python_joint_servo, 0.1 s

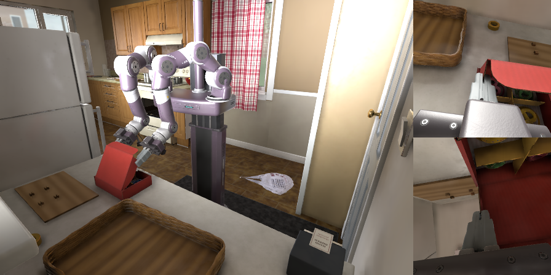R joints -12 52 41 107 14 -81 5, 497 -151 138, 87 -4 -49, 4 100 -1, 1. L joints -31 45 50 92 26 -69 3, 506 36 138, 87 -6 -49, -8 -100 -1, 1. Torso joints 818. Base. Camera 1064 709 566, -80 -48 -36, -52 86 1
right.servo_j([-0.217, 0.901, 0.713, 1.872, 0.237, -1.412, 0.081])
right.gripper.move(0.001)
left.servo_j([-0.546, 0.792, 0.875, 1.612, 0.446, -1.211, 0.052])
left.gripper.move(0.001)
torso.move(0.818)
base.move(0.000, 0.000, 0.000)

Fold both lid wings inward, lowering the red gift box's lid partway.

right.servo_j([-0.289, 1.051, 0.778, 1.737, 0.344, -1.625, 0.171])
right.gripper.move(0.003)
left.servo_j([-0.623, 0.942, 0.923, 1.482, 0.558, -1.403, 0.133])
